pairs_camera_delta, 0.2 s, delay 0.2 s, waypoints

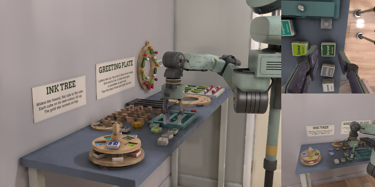R 132 108 1445, 0 98 19, 92 7 -38, 42. Camera 450, 0 -98 -19

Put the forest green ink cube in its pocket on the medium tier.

position x=+1 y=+31 z=+6 rotation rx=+0.1 ry=-0.2 rz=+0.2
